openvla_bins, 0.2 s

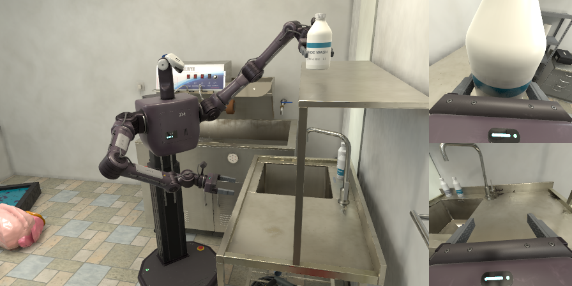R 81 197 1487, 99 16 -5, -11 34 -93, 110. L 419 -358 1316, 2 61 -80, -100 4 1, 92. Camera 1656, -5 -94 -34

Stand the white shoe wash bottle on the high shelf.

128 128 128 128 128 128 255 149 135 135 128 119 124 190
